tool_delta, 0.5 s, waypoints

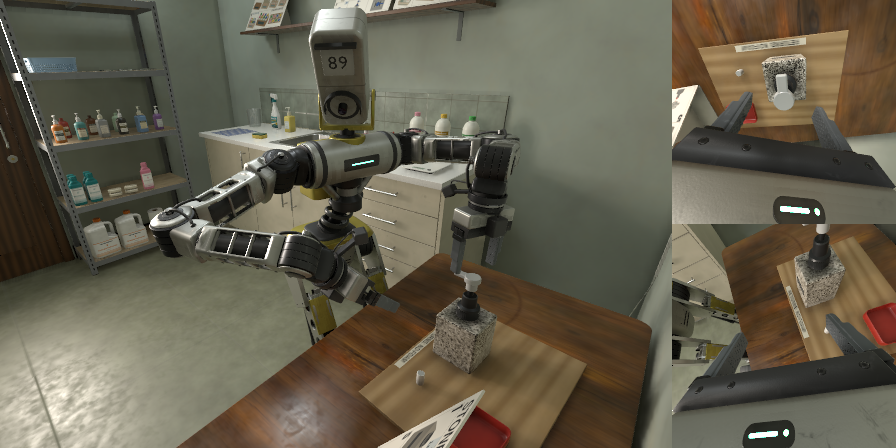R 64 420 597, 62 65 43, 57 0 -82, 110. L 276 376 629, -4 100 -1, 92 4 40, 84. Base. Camera 626, -1 41 91, 100 2 0

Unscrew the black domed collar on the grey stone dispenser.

R480611655513552493500 L495500505496500508500 B500500500
